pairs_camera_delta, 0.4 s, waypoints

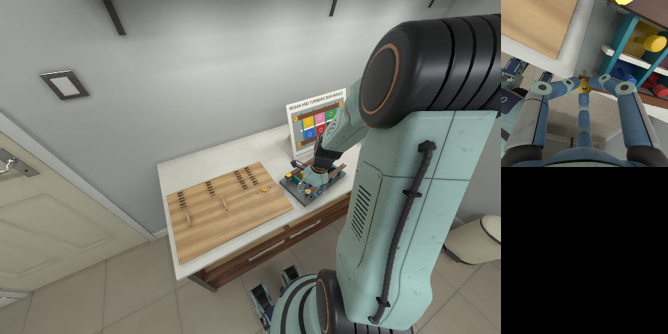R 244 101 710, 1 65 76, 91 -32 27, 18, tips 0 -16 145, 15 8 145, -16 8 146. Base. Head -26 49. Camera 1485, 0 -66 -75

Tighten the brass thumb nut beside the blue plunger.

position x=+1 y=-1 z=-1 rotation rx=+0.4 ry=+33.8 rz=+39.2 grip=-15 thumb thumb_x=+0 thumb_y=+21 thumb_z=-12 index index_x=-26 index_y=-12 index_z=-18 middle middle_x=+28 middle_y=-17 middle_z=-19 | base forward=+0 left=+0 turn_left=+0.0 | head pan=-0.1 tilt=+0.0
